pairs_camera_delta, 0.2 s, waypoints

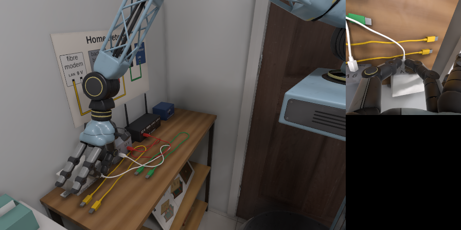R -236 182 651, -9 97 22, -39 17 -90, 5, tips 0 -15 175, 30 124 157, 0 13 177, -30 123 159. Camera 483, -2 -90 -43

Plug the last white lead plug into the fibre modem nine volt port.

position x=+0 y=+0 z=+0 rotation rx=+0.0 ry=+0.0 rz=-0.1 grip=+3 thumb thumb_x=+0 thumb_y=-1 thumb_z=+0 index index_x=+0 index_y=-2 index_z=+1 middle middle_x=+0 middle_y=+1 middle_z=+0 ring ring_x=+0 ring_y=+2 ring_z=-1
